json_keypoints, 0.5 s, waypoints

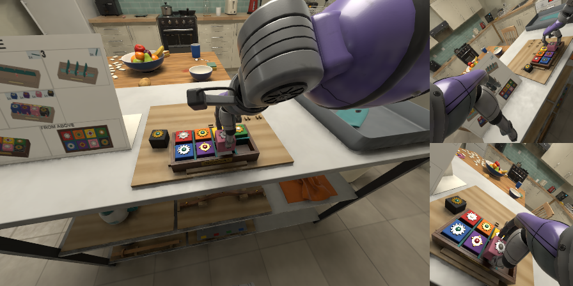R 457 -82 93, 1 0 -100, 100 1 1, 40, tips 15 17 124, 23 72 126, 6 72 126, -10 42 56. L 363 364 274, 0 -1 -100, -91 42 0, 96, tips 15 12 123, 21 -106 124, 4 -106 125, -13 -107 122. Base. Head -10 46. Camera 206 -13 332, 68 -12 -72, -17 -99 0
{"right": {"points": [455.3, -82.4, 213.0, 427.0, -82.4, 92.6, 487.2, -81.5, 93.4], "thumb": [14.7, 16.6, 124.4], "index": [23.2, 71.9, 125.5], "middle": [6.2, 71.7, 125.5], "ring": [-9.9, 42.2, 55.6]}, "left": {"points": [362.9, 364.3, 394.1, 310.0, 387.9, 274.1, 415.3, 339.3, 274.2], "thumb": [15.0, 12.0, 123.1], "index": [21.1, -105.7, 124.2], "middle": [4.0, -106.2, 125.3], "ring": [-12.5, -106.9, 121.5]}, "base": [0.0, 0.0, 0.000], "head": [-0.169, 0.806]}

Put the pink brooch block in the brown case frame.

{"right": {"points": [453.5, -83.7, 192.2, 433.7, -82.2, 71.7, 479.4, -81.6, 72.8], "thumb": [15.3, 32.0, 122.2], "index": [22.7, 65.7, 124.4], "middle": [5.6, 63.9, 123.3], "ring": [-9.9, 41.9, 56.4]}, "left": {"points": [362.8, 363.9, 394.4, 309.8, 387.5, 274.3, 415.2, 339.0, 274.4]}}
